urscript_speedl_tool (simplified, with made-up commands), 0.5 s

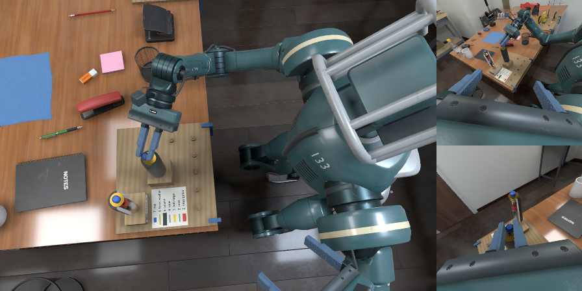R -169 728 217, -29 47 -83, -94 0 33, 17. L 128 575 -23, -61 51 60, 79 36 50, 110. Base. Camera 952, 1 95 31, 100 -1 0

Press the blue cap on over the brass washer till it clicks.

right: speedl(in_tool([-0.003, -0.009, -0.004, -0.01, 0.00, 0.00]), a=5)
right: rq_move(232)
left: speedl(in_tool([0.000, 0.000, 0.000, 0.00, 0.00, 0.00]), a=5)
left: rq_move(0)
set_base([0.000, 0.000, 0.000])
